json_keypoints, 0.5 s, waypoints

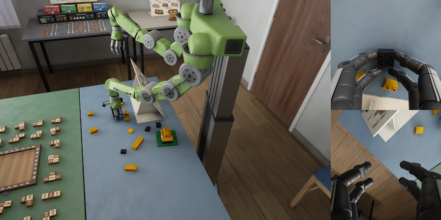R 519 -491 323, 0 0 -100, 44 90 0, 53, tips 19 -35 146, 18 35 147, -18 34 146, -18 -35 146. L 521 -129 21, 0 0 -100, 44 -90 0, 27, tips 18 21 146, 18 -22 147, -18 -13 144, -18 13 144. Base. Camera 251 1051 1074, -4 -76 -65, -100 3 2
{"right": {"points": [519.9, -491.8, 443.4, 503.2, -524.3, 323.3, 535.6, -458.4, 323.4], "thumb": [18.9, -34.6, 146.0], "index": [18.4, 34.8, 146.6], "middle": [-18.4, 34.4, 146.0], "ring": [-18.4, -35.2, 146.5]}, "left": {"points": [520.8, -128.8, 140.6, 531.2, -149.7, 20.6, 510.5, -107.6, 20.6], "thumb": [18.3, 21.1, 146.5], "index": [18.4, -21.8, 146.9], "middle": [-18.4, -12.7, 144.3], "ring": [-18.4, 12.6, 144.4]}, "base": [0.0, 0.0, 0.000]}

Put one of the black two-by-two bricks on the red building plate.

{"right": {"points": [519.8, -491.9, 443.4, 502.9, -524.6, 323.3, 535.6, -458.2, 323.5], "thumb": [18.9, -35.6, 145.9], "index": [18.4, 35.3, 145.9], "middle": [-18.4, 34.9, 145.9], "ring": [-18.4, -34.8, 146.0]}, "left": {"points": [520.6, -128.9, 150.9, 527.4, -142.5, 30.9, 514.0, -115.4, 30.9], "thumb": [18.3, -6.5, 134.3], "index": [18.4, 16.0, 127.4], "middle": [-18.4, 13.8, 130.7], "ring": [-18.4, -13.7, 129.6]}, "base": [0.2, 0.0, 0.000]}
